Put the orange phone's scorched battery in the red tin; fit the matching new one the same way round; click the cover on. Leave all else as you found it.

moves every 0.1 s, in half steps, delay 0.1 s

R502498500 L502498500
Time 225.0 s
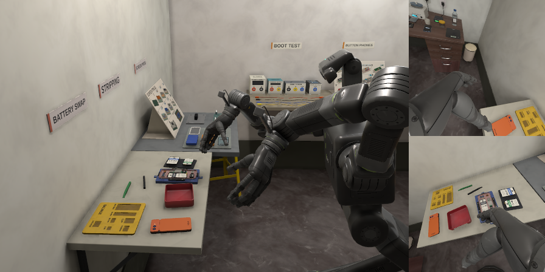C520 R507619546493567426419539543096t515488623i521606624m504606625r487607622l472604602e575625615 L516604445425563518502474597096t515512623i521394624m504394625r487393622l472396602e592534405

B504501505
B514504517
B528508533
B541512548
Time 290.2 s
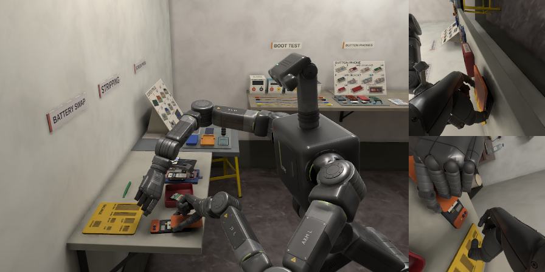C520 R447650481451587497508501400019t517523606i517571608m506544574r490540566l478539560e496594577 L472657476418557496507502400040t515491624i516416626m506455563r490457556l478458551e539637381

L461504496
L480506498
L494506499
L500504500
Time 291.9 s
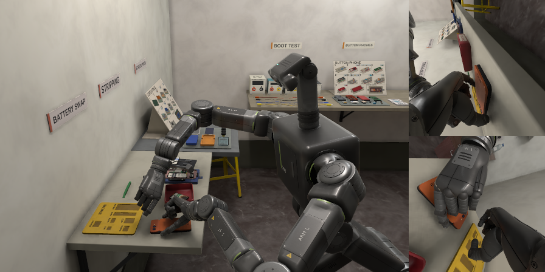C520 R447650481451587497508501400019t517523606i517571608m506544574r490540566l478539560e496594577 L464659475418557496506501400052t515499624i515408626m506456571r490460562l479460555e536635383

Lr500500502
Lr500500502
Lr500500502l500500501
hold
L502496500l500499501
L502492500
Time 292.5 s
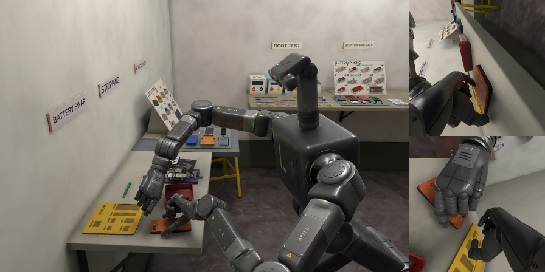C520 R447650481451587497508501400019t517523606i517571608m506544574r490540566l478539560e496594577 L464659475418557496506501400051t515499624i515408626m506456574r490460565l479462559e536635383

L502488500
L502480500
R504500502 L504476498
R512502499 L519480492500500496500
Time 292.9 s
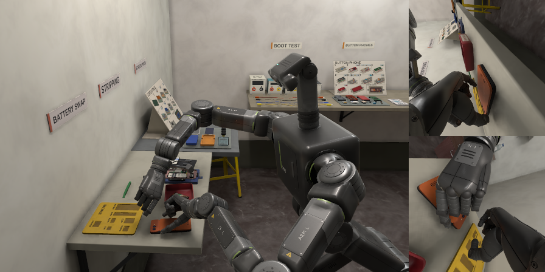C520 R447650481451587497508501400019t517523606i517571608m506544574r490540566l478539560e496594577 L464657475418557496506501400051t515499624i515408626m506456574r490460566l479461559e536633383

R522506496 L538484482501500492500e515478474
R539510492 L571482466502500486500e533470456
R557516490 L597478451502498482500e552462442
R569522488 L609476444502498478500
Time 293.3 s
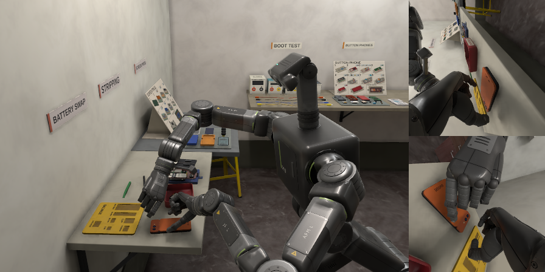C520 R451651480451587497508501400019t517523606i517571608m506544574r490540566l478539560e496594577 L472654471421562496506502400051t515499624i515408626m506456574r490460566l479461559e539629377

R571522486 L603478446502498478500
R569524486 L582484459502498482500
R561520487 L553488474501500488500
R545514491 L527494489
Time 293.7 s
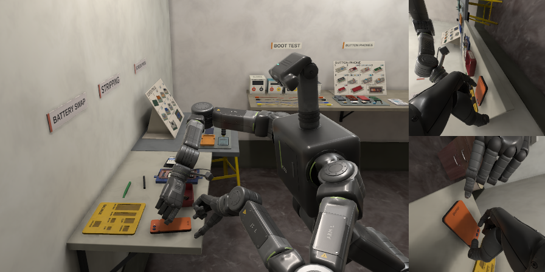C520 R465656477451587498508501400019t517523606i517571608m506544574r490540566l478539560e496598578 L493650460431572496508502400051t515499624i515408626m506456574r490460566l479461559e552621365

R530510495
R514510498 L502498502
R504512502
R498508502
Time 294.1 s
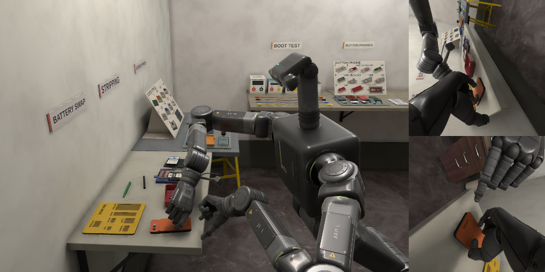C520 R472659475451587497508501400019t517523606i517571608m506544574r490540566l478539560e496601577 L496649459433574497507502400051t515499624i515408626m506456574r490460566l479461559e555619364

R494506501
R494512503e500502498
R496520502t500499500i500500501e500508498
R498528504t500502500i500498501m500500499r500500499l501500499e500514498
